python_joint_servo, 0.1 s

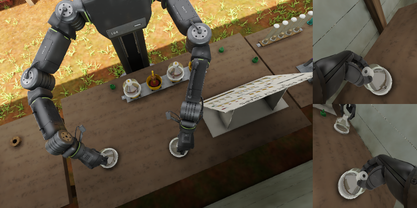R joints 66 50 -65 68 91 -57 -22, 632 -305 88, -5 7 -100, 84 55 0, 21, tips 13 21 105, 20 54 105, 6 55 105, -8 35 50, -18 34 45. L joints 82 11 -94 46 84 -44 15, 707 32 87, -3 -8 -100, -91 41 0, 21, tips 13 -21 104, 20 -55 106, 5 -55 105, -8 -34 48, -18 -34 44. Torso joints 691. Base. Camera 796 -46 841, -38 6 -92, 35 93 -8
right.servo_j([1.152, 0.871, -1.135, 1.188, 1.594, -0.987, -0.388])
right.gripper.move(0.021)
right.move_thumb(0.013, 0.021, 0.105)
right.move_index(0.020, 0.054, 0.105)
right.move_middle(0.006, 0.055, 0.105)
right.move_ring(-0.008, 0.035, 0.050)
right.move_little(-0.018, 0.034, 0.045)
left.servo_j([1.439, 0.194, -1.632, 0.803, 1.467, -0.765, 0.258])
left.gripper.move(0.021)
left.move_thumb(0.013, -0.021, 0.104)
left.move_index(0.020, -0.055, 0.106)
left.move_middle(0.005, -0.055, 0.105)
left.move_ring(-0.008, -0.034, 0.048)
left.move_little(-0.018, -0.034, 0.044)
torso.move(0.691)
base.move(0.000, 0.000, 0.000)

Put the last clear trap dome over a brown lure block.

right.servo_j([1.172, 0.890, -1.129, 1.227, 1.594, -1.017, -0.365])
right.gripper.move(0.006)
right.move_thumb(0.013, 0.030, 0.103)
right.move_index(0.020, 0.051, 0.104)
right.move_middle(0.005, 0.051, 0.104)
right.move_ring(-0.008, 0.035, 0.049)
right.move_little(-0.018, 0.035, 0.044)
left.servo_j([1.467, 0.222, -1.633, 0.860, 1.456, -0.789, 0.294])
left.gripper.move(0.006)
left.move_thumb(0.013, -0.030, 0.102)
left.move_index(0.020, -0.050, 0.104)
left.move_middle(0.005, -0.050, 0.104)
left.move_ring(-0.008, -0.035, 0.048)
